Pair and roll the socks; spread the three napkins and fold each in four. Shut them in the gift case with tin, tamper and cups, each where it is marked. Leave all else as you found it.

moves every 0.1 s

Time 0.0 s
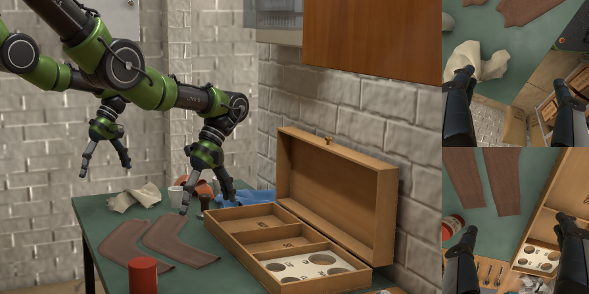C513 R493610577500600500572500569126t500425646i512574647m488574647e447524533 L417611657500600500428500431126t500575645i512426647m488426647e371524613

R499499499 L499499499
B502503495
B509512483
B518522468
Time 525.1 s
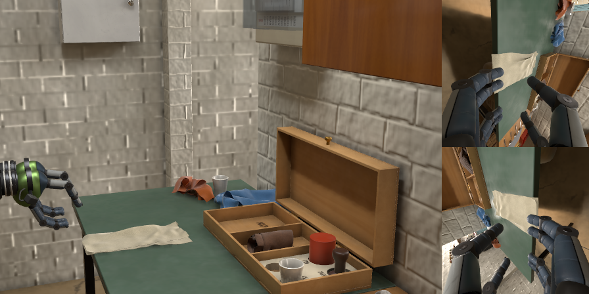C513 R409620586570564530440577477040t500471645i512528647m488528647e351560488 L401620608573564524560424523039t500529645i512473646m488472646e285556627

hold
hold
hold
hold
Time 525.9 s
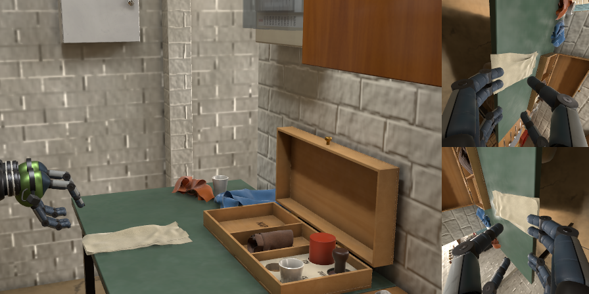C513 R410620586570565530440576477040t500471645i512528647m488528647e351560488 L402620608572565524561424523039t500529645i512473646m488472646e285556628

hold
hold
R499504499t500502500i500497500m500497500 L499504499t500498500i500501500m500502500
R500509498500500499500t500503499m500497499 L500509498500500499500
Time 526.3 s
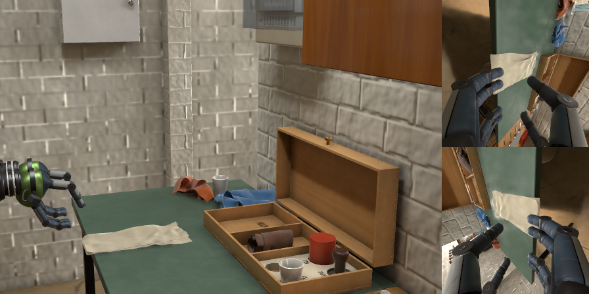C513 R410620586570565530440576477039t500471645i512527647m488528647e352560488 L402620608572565524561424523039t500528645i512473646m488473646e285556628

R501517498t500510497i500492498m500492498 L501516497t500490498i500507499m500507499
R502523497501500498500t500502500i500498500m500498500 L502522497501500498500t500499500i500500501m500501500
R502526498t500508499i500494499m500493499 L502525497t500491498i500507499m500507499
R502527498501500498500t500497502i500501501m500502501 L501527497501500498500t500502501i500500501m500500501
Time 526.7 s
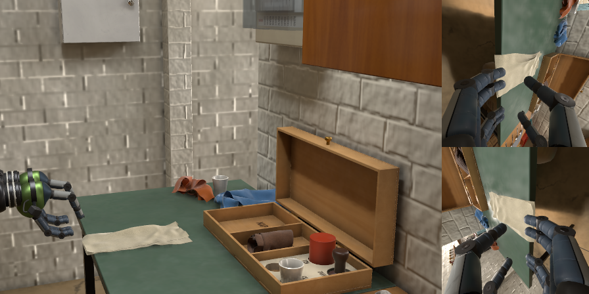C513 R410627585571563531441578478028t500477644i512522646m488522646e352561491 L402627607574563524559423522030t500523645i512476646m488477646e289558626

R502527498i500502501 L501527498t500502501
R502527499501500498500t500496501m500503501 L501527499501500498500
R502527500i500502500 L503527500
R503527501 L503527501m500499500
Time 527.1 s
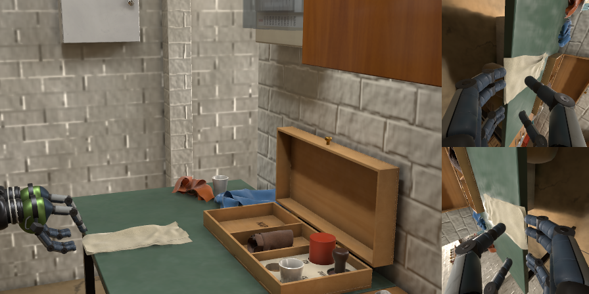C513 R411636585573561531443579479032t500475645i512524647m488524647e352562497 L403636607575561525557421522031t500525646i512476647m488477647e295560623

R506526502 L506526502
R509524503 L508524503
R510518504 L510519504
R510513504 L511513504
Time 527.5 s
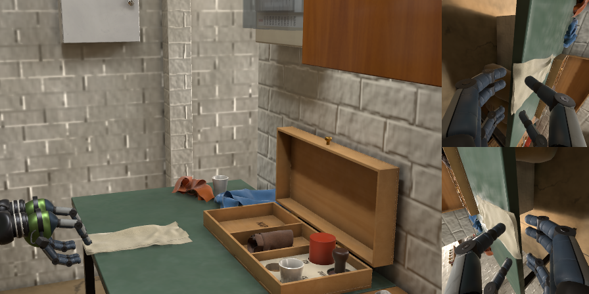C513 R414645586573561531443579479032t500475645i512524646m488524647e353562506 L406645608575561525557421522031t500525646i512476647m488476647e302561618

R511507504 L512507504
R512503505 L512503505
R511501504 L511500504
R509499503 L508499503
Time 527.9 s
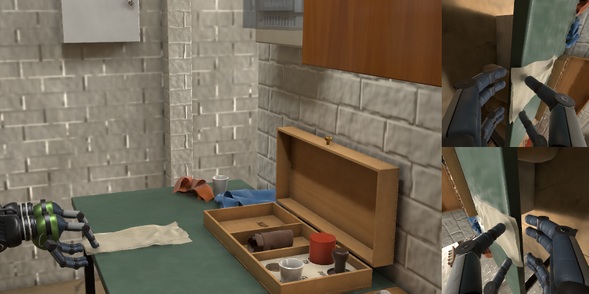C513 R418647588573561531443579478032t500475645i512524646m488524647e354562510 L410647609575561525557421522031t500525646i512476647m488476647e305562615

R506496502 L506496502
R504493501 L504493501
R501491500 L502491500
R500490500 L500490500
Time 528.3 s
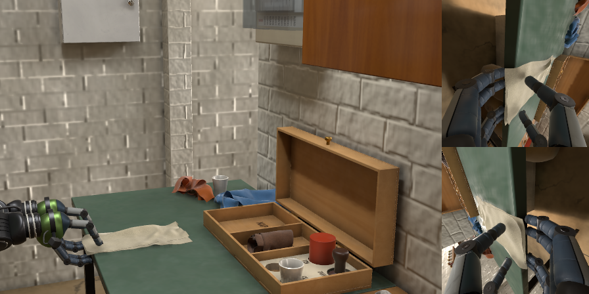C513 R420645588572561531443579478032t500475645i512524646m488524647e354562509 L412645610575561525557421522031t500525646i512476647m488476647e305562615

R500489500 L499490500
R500489500 L499489500
R500490499 L500489500
R500490500 L500490500
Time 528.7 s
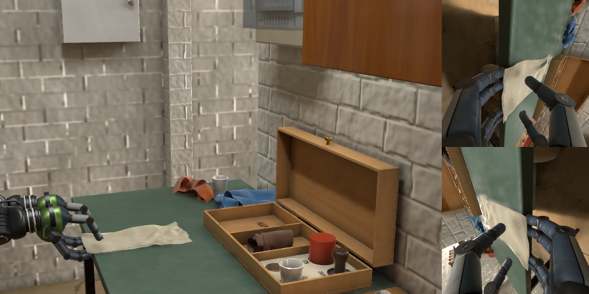C513 R420642588572561531442579478032t500475645i512524646m488524647e353562506 L412641610575561525557421522031t500525646i512476647m488476647e302561616

R501491500 L501492500
R502493500 L502492501
R503494501 L503494501
R504495501 L504495501
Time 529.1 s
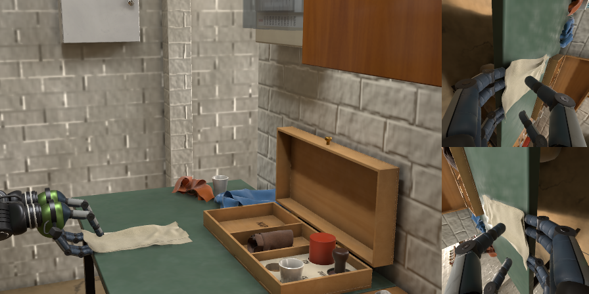C513 R421639588573561531443579478032t500475645i512524646m488524647e353562505 L412639611575561525557421522031t500525646i512476647m488476647e301561616

R504496502 L504496501
L503497501
hold
R501499500
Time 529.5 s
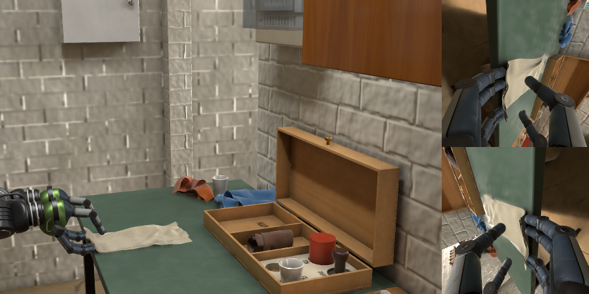C513 R422638589573561531443579478032t500475645i512524646m488524647e353562505 L414638611575561525557421522031t500525646i512476647m488476647e301561616

hold
hold
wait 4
R498499500
hold
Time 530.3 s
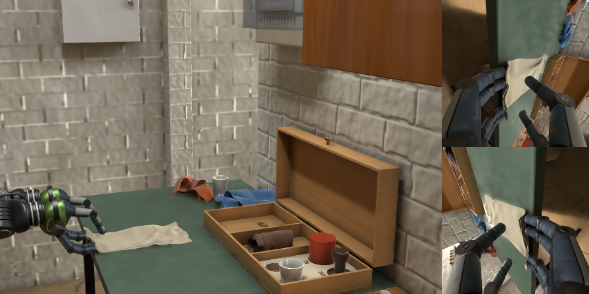C513 R422638589573561531443579478032t500475645i512524646m488524647e353562505 L414638611575561525557421522031t500525646i512476647m488476647e301561616

hold
hold
R499501499499500502500t500504500i500496500m500496500 L499501499499500502500t500496500i500504500m500504500
R498503499498499504500i500495500m500495500 L499503498498500504500t500495500i500505500m500505500
R498504499498500506500t500504500m500495500 L499503499498500506500t500495500i500505500m500505500
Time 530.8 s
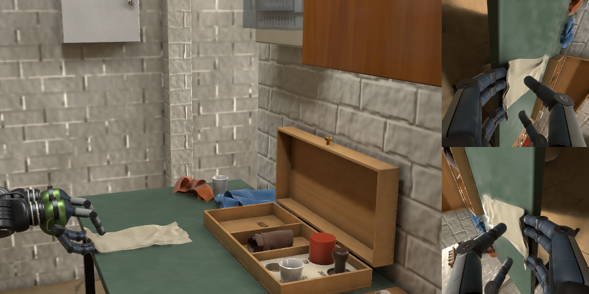C513 R422639589571563531441578478027t500477645i512522646m488521647e353562504 L414639611574563524559422522026t500522646i512479647m488479647e301561616

R499504499497500507500t500504500i500495500m500495500 L499503499497500507500t500495500i500505500m500505500
R499503500497500508500t500504500i500495500m500495500 L498503500497500508500t500495500i500505500m500505500
R499502499497500508500t500504500i500495500m500495500 L498503499497500508500t500495500i500505500m500505500
R498502499497500507500t500504500i500495500m500495500 L498502499497500507500t500495500i500505500m500505500
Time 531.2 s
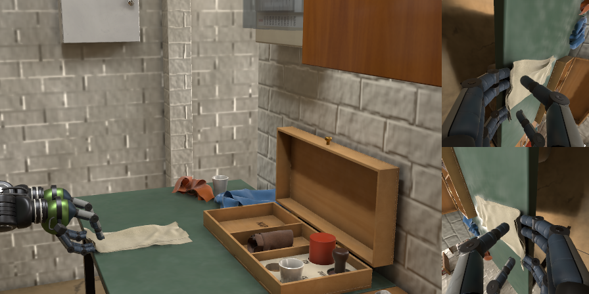C513 R421640589566570529435571475017t500482645i512516647m488516647e352562503 L413640611568570522565429525015t500516646i512484647m488484647e299561616

R498502499498500506500t500504500i500495500m500495500 L498502498497500506500t500495500i500505500m500505500
R498502499498500505500t500504500i500495500m500495500 L498502499498500505500t500495500i500505500m500505500
R498501499499500504500t500504500i500495500m500495500 L498501499499500504500t500495500i500506500m500505500
R498501499499500503500t500504500i500495500m500495500 L498501499499500503500t500495500i500506500m500506500
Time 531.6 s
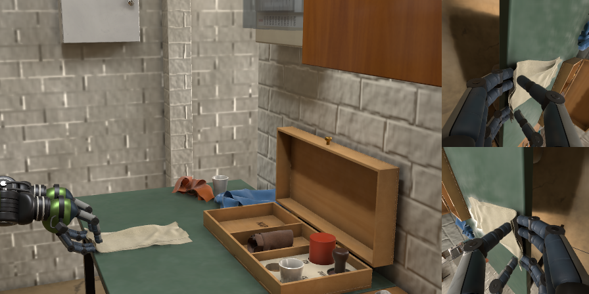C513 R421641589561575527430566473007t500487645i512511647m488510647e352562502 L413641610563575520570434527003t500510646i512490647m488490647e298561616

R498501499499500503500t500504500i500495500m500495500 L498501499499500503500t500495500i500506500m500506500
Rt500504500i500495500m500494500 Lt500495500i500506500m500506500
Rt500504500i500495500m500494500 Lt500494499i500507499m500507499
Rt500504500i500495500m500494500 Lt500496498i500504498m500503498
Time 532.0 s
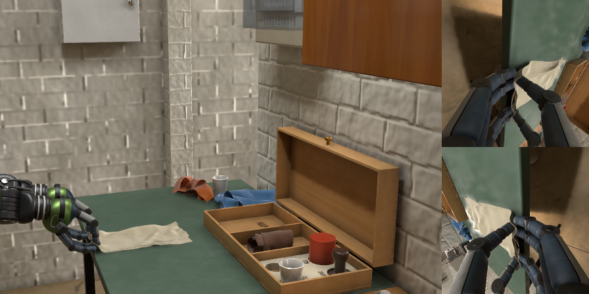C513 R421641588559576526428564473000t500491645i512505647m488505647e352562501 L412641610561577520572436527000t500508647i512493648m488494648e298561616

Rt500505500i500495500 Lt500487494i500511495m500510495
Rt500506500 Lt500478488i500518491m500517491
Rt500507497i500494497m500493497 Lt500473484i500522488m500522489
Rt500517491i500486493m500485492 Lm500521489
Rt500525485i500479489m500478488
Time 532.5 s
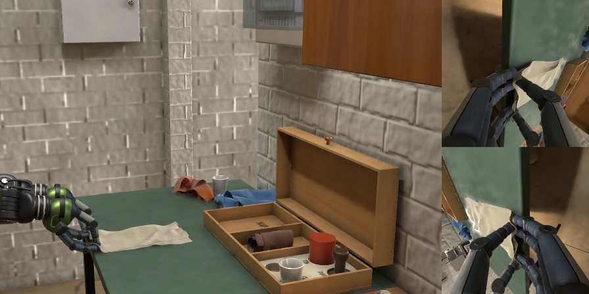C513 R420641589559577526428564473000t500492646i512504648m488504648e351562501 L412641610561577520572436527000t500507646i512494648m488495647e298561616

Rt500527484i500478488m500477487
hold
hold
Rt500525485m500478488
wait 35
R501494500 L500494500
R502487500 L502487501
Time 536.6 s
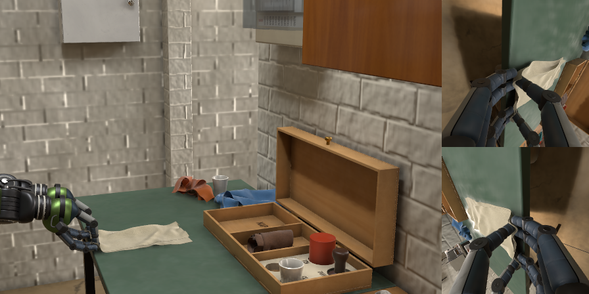C513 R421641589559577526428564473000t500493646i512502647m488503648e351562501 L412641610561577520572436527000t500507646i512494647m488495647e298561616

R504479501 L504479502
R507473502 L507472503
R509469502500500501500 L509469503
R511468503 L511468504499500501500
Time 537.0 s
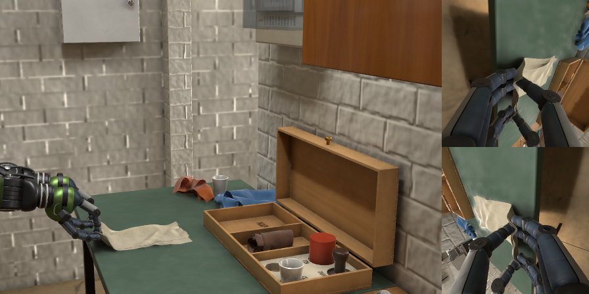C513 R423633589558577526428564473000t500493646i512502647m488503648e350562498 L415633611561577520572436527000t500507646i512494647m488495647e295560617

R513468504499500501500 L512468504
R514468504499500501500 L513468504499500502500
R515469504499500501500 L514468504
R515469504499500502500 L515468505500500502500
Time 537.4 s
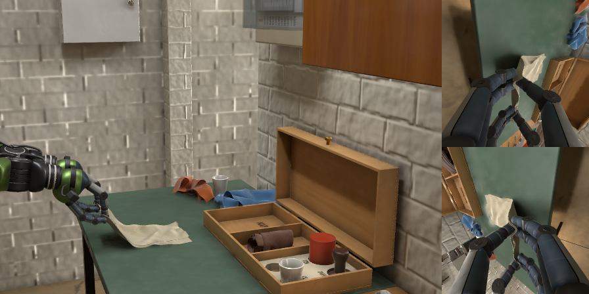C513 R427622591557578525427562472000t500493646i512502647m488503648e349562497 L419622612559578519573438528000t500507646i512494647m488495647e294560616

R515469504499500502500 L516469505499500502500
R515469504499500503500 L516469505499500502500
R516469504499500503500 L516469504499500503500
R516469504499500503500 L516469504499500503500
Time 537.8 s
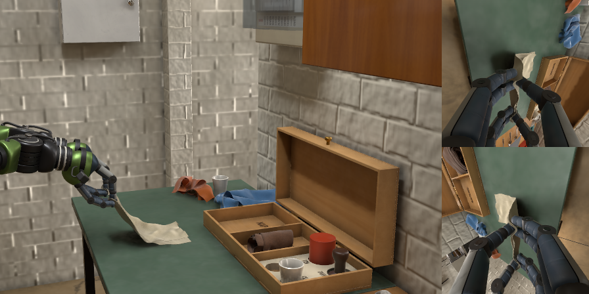C513 R433612592554580524425559471000t500493646i512502647m488503648e349562499 L425612614557580518575440529000t500507646i512494647m488495647e296560614

R517470505499500503500 L516469504499500503500
R517470505499500503500 L516470505499500503500
R517470504499500503500 L516470505499500504500
R517470504499500503500 L517470505499500504500
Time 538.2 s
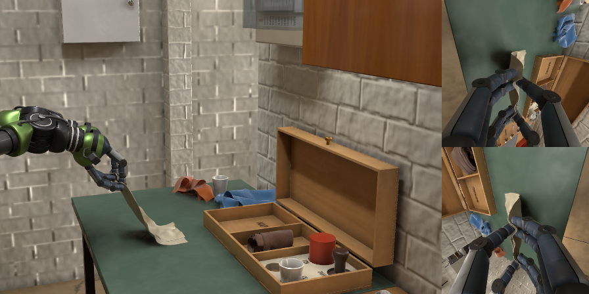C513 R439602594551583523423556471000t500493646i512502647m488503648e351562503 L430602616554583517577444530000t500507646i512494647m488495647e301561613

R517470504498500504500 L517470504499500504500
R517470503498500504500 L517470503498500504500
R517469504498500505500 L517470504498500505500
R518470503498500506500 L518470504497500506500
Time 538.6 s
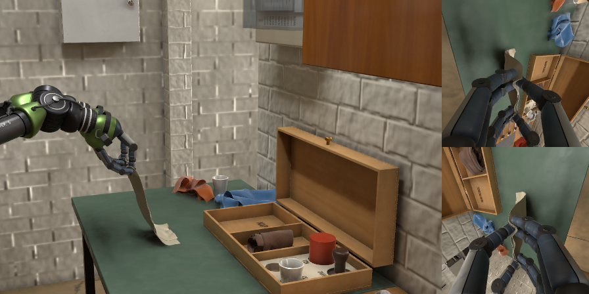C513 R445592595547586522420552469000t500493646i512502647m488503648e354562508 L436593617549586515580448531000t500507646i512494647m488495647e309562611

R518470503497500508500 L518470503497500507500
R518470502497500508500 L518469502497500508500
R518469501497500508500 L517469501497500508500
R517469500497500508500 L517469500497500509500
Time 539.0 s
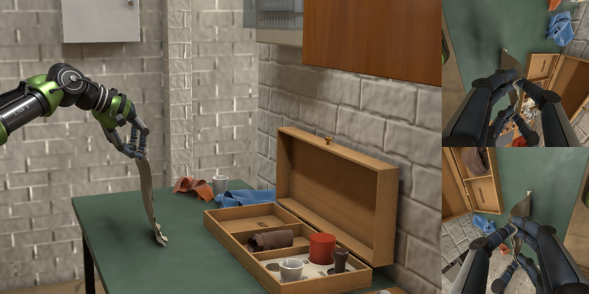C513 R451583596539590519416543468000t500493646i512502647m488503648e361562516 L443583618542590512584457532000t500507646i512494647m488495647e321562610

R516468498496500509500 L516469498497500509500
R514469495496500509500 L515469496497500509500
R511474494497500508500 L511473494497500508500
R508479494497500506500 L508479494497500507500
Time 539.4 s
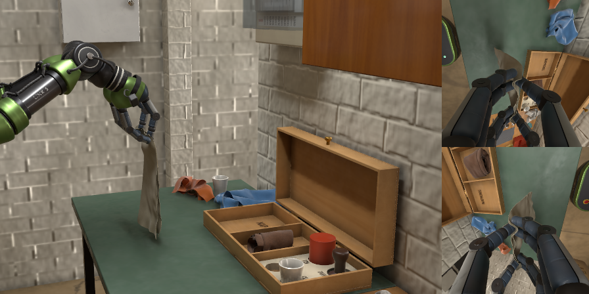C513 R456573595530594515412533466000t500493646i512502647m488503648e369560523 L448573617532594509588467534000t500507646i512494647m488495647e335560610

R504487495498500504500 L504487495
hold
hold
hold
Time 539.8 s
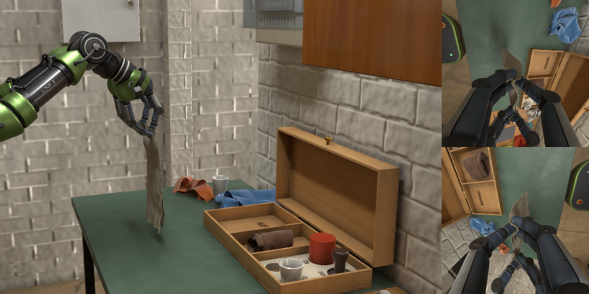C513 R457570594526596514411529466000t500493646i512502647m488503648e371559525 L449570616529596507589471534000t500507646i512494647m488495647e339559610

hold
L499499500
hold
hold
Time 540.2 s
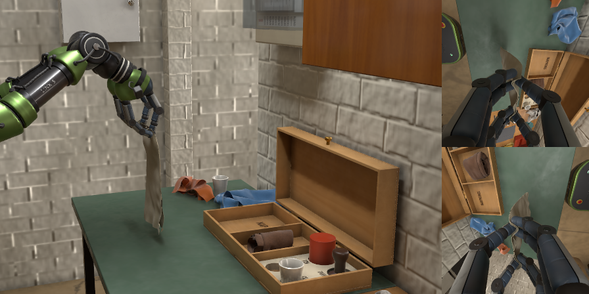C513 R457570594526596514411529466000t500493646i512502647m488503648e371559526 L449570616529596507589471534000t500507646i512494647m488495647e339559610

hold
hold
hold
hold
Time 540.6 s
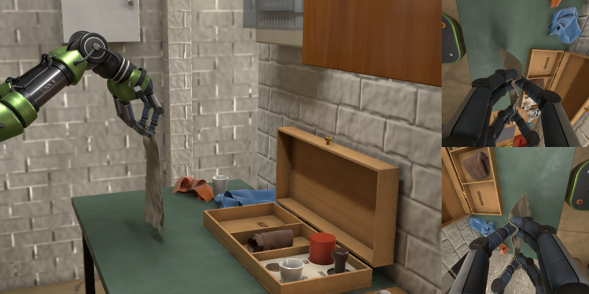C513 R457570594526596514411529466000t500493646i512502647m488503648e371559526 L449570616529596507589471534000t500507646i512494647m488495647e339559610

hold
hold
hold
hold
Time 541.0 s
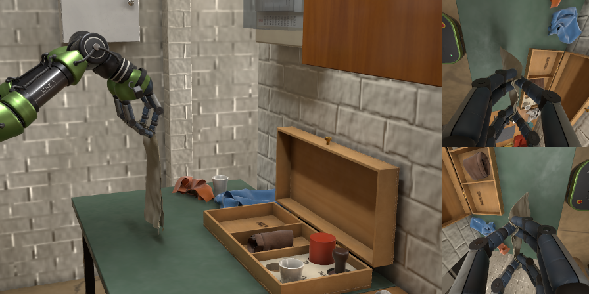C513 R457570594526596514411529466000t500493646i512502647m488503648e371559526 L449570616529596507589471534000t500507646i512494647m488495647e339559610

hold
hold
hold
hold
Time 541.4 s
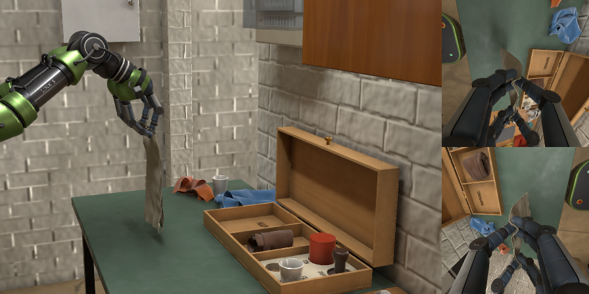C513 R457570594526596514411529466000t500493646i512502647m488503648e371559526 L449570616529596507589471534000t500507646i512494647m488495647e339559610

hold
hold
hold
hold
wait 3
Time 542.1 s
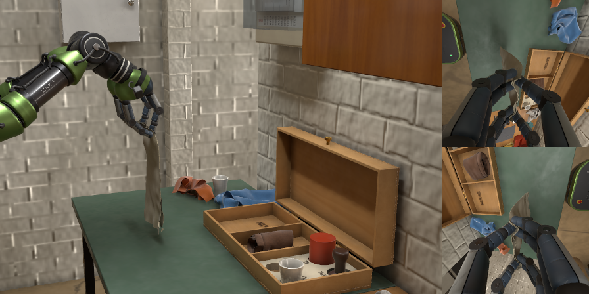C513 R457570594526596514411529466000t500493646i512502647m488503648e371559526 L449570616529596507589471534000t500507646i512494647m488495647e339559610

hold
hold
hold
hold
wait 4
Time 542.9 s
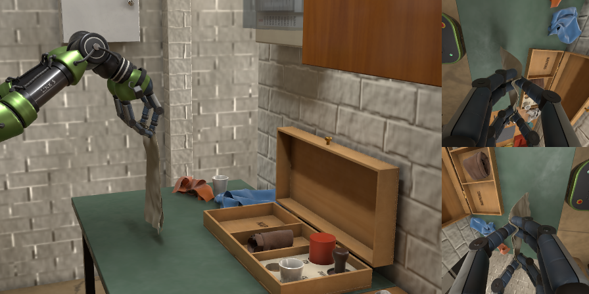C513 R457570594526596514411529466000t500493646i512502647m488503648e371559526 L449570616529596507589471534000t500507646i512494647m488495647e339559610

hold
hold
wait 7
B503499500
B511498500
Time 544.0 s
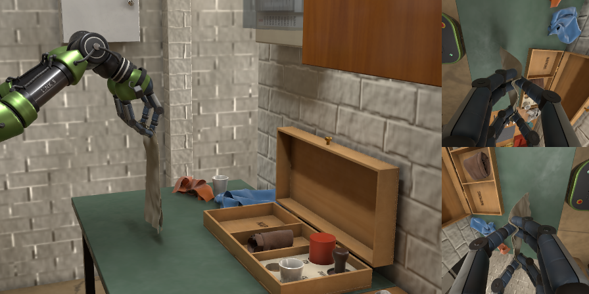C513 R458570594526595514411530466000t500493646i512502647m488503648e372559526 L450570616529595507589470534000t500507646i512494647m488495647e340559610

B522495500
B532492500
B541490499
B547490499
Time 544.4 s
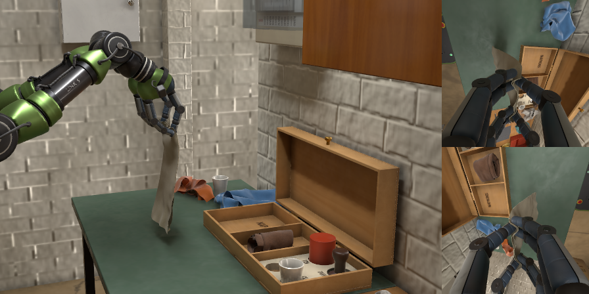C513 R473570596527595513411530466000t500493646i512502647m488503648e385559527 L465570618529595507589470534000t500507646i512495647m488495647e353559611

B549489500
B547489500
B542490499
B535492499
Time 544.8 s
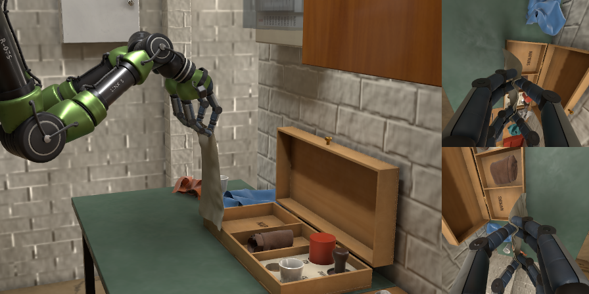C513 R495570599526596513411529466000t500493646i512502647m488503648e406559530 L487570620528596507590471534000t500506646i512495647m488495647e374559614

B526494500
L496498500 B515497500
hold
hold
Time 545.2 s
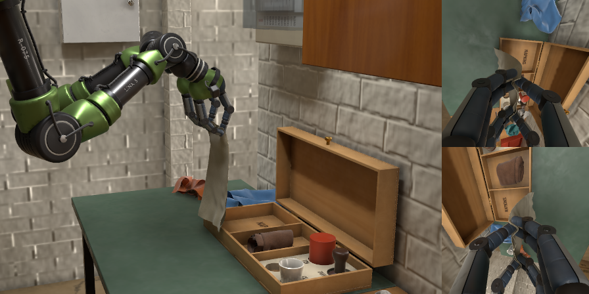C513 R500570599526596514411529466000t500493646i512502647m488503648e413559531 L492570621528596507589471534000t500506646i512495647m488495647e381559615

hold
hold
hold
hold
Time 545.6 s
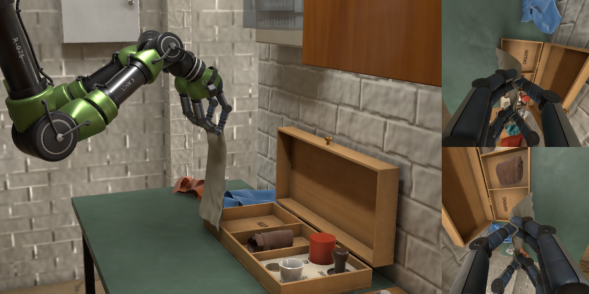C513 R499570600526596513411529466000t500493646i512502647m488503648e413559531 L491570621529596507589471534000t500506646i512495647m488495647e382559615

hold
hold
hold
hold
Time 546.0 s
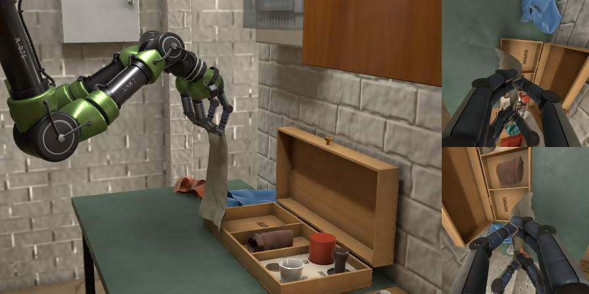C513 R499570600526596514411529466000t500493646i512502647m488503648e414559531 L491570621529596507589471534000t500506646i512495647m488495647e382559615

hold
hold
hold
R502502501 L502502501
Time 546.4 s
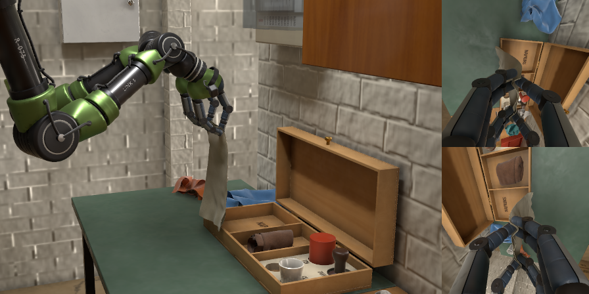C513 R500570600526596513411529466000t500493646i512502647m488503648e414559531 L492570621529596507589471534000t500506646i512495647m488495647e382559615

R505504502 L504504503
R509508504500500501500 L509508505499500501500
R513511506 L512511507
R516514506500500502500 L515514507
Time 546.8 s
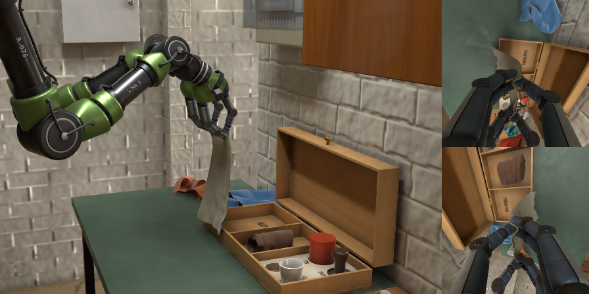C513 R503573601525596513410528466000t500493646i512502647m488503648e415558532 L495573623528596506590472534000t500506646i512495647m488495647e384558616

R516516506 L515516507500500501500
R516516506 L515516507
R515516506 L515515507
R516515505499500500500 L515515506
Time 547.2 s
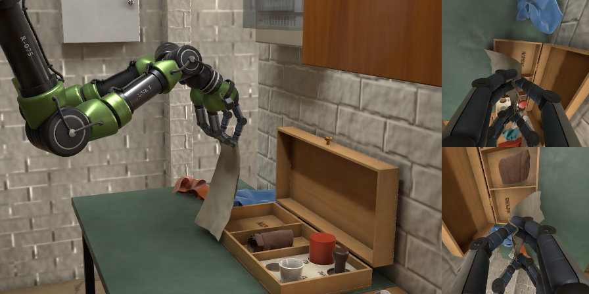C513 R509579604524596513410527466000t500493646i512502647m488503648e418557534 L501579625527596507590473534000t500506646i512495647m488495647e387557616

R516514506 L516514506500500500500
R517514506 L517514507
R517514506500500501500 L517514507499500501500
R518514506 L517515507
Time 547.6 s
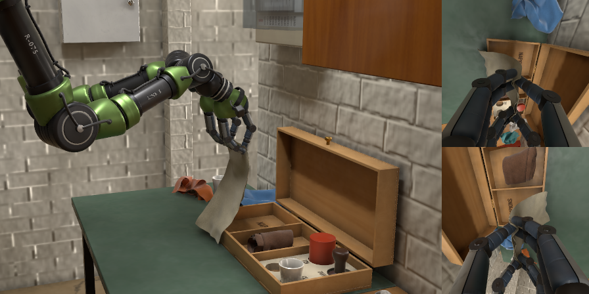C513 R515584606523597512410526466000t500493646i512502647m488503647e422555537 L507584628526596506590474534000t500506646i512495647m488495647e391556617

R517515506 L517514507
R516515506500500500500 L516515507
R515516505 L515515506500499500500
R516516505500500500500 L515515506
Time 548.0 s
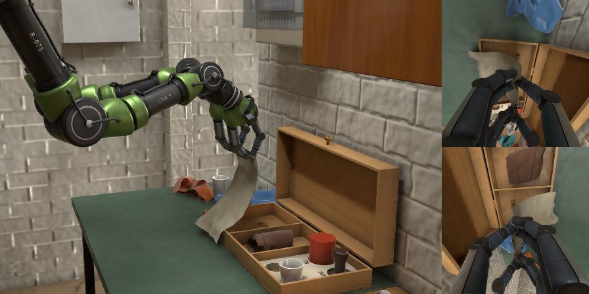C513 R521589608523597512410525466000t500493646i512502647m488503647e426553540 L512589630525597506590475534000t500506646i512495647m488495647e396554618

R516516505 L515515506500500500500
R516516505500500501500 L516516506
R515516506 L515516506500500501500
R515516506 L515516507
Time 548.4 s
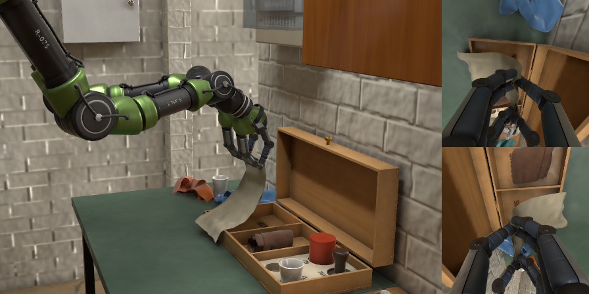C513 R526595610521597512409524465000t500493646i512502647m488503647e431551542 L518595632524597506591476534000t500506646i512495647m488495647e401551619

R515516506 L515516507
R515516505500500500500 L515515506
R516515505 L515515506499500500500
R516515505499500500500 L515515506
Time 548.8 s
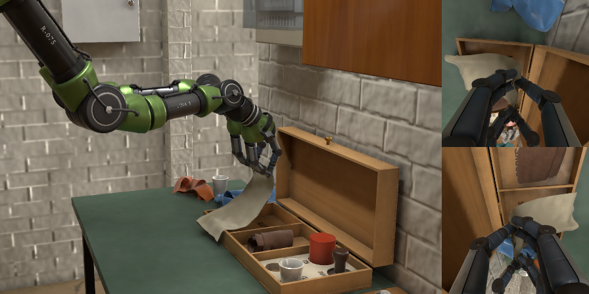C513 R532601612521597512409524465000t500493646i512502647m488503647e436547545 L524601634523597505591476535000t500506646i512495647m488495647e407548620

R516516505 L515516506
R515516506500500501500 L515516506500500501500
R514516505500500501500 L515515506
R512513504 L512513506
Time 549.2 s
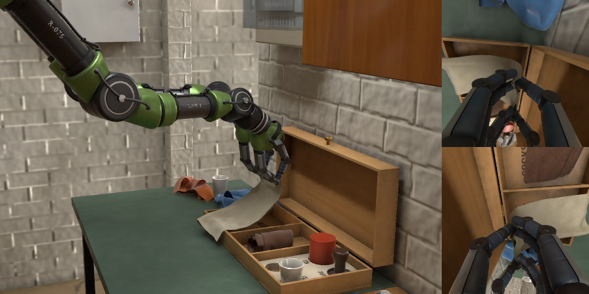C513 R538607615520597511409523465000t500493646i512502647m488503647e442542549 L529607636522597505591477535000t500506646i512495647m488495647e414543621

R509510503 L509510504
R505505502
L501501501
R500499499
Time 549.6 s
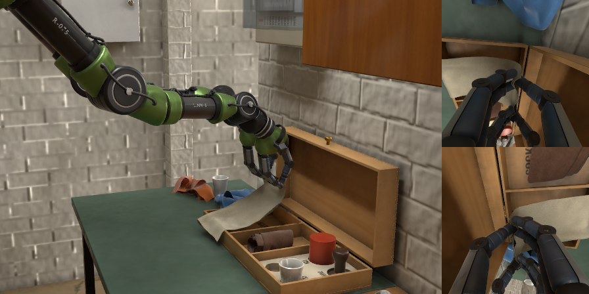C513 R540609615520597511409523465000t500493646i512502647m488503647e445539551 L531609637522597505591477535000t500506646i512495647m488495647e418540621

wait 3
L499499500
hold
R500497500500500499500 L500498501500500499500
R501496501501500498500 L502496502501500498500
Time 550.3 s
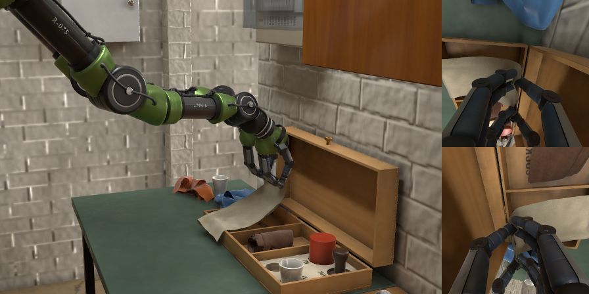C513 R540609615520597511409523465000t500493646i512502647m488503647e445539551 L532609637523597505591477535000t500506646i512495647m488495647e418540621

R503494502501500497500 L503494502501500497500
R503494502501500496500 L503493503501500496500
R504493502501500496500 L503493503501500496500
R503493502502500496500 L503493503502500496500
